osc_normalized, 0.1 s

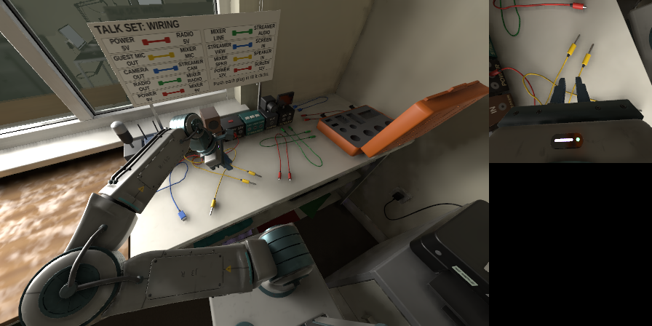R 397 54 80, 2 -46 -89, -98 18 -12, 19. Base. Camera -3 125 548, 62 -21 -75, -32 -95 0

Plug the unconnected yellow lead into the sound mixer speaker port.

[-0.057, -0.066, -0.003, -0.003, 0.038, -0.175, 0.65, 0.000, 0.000, 0.000]
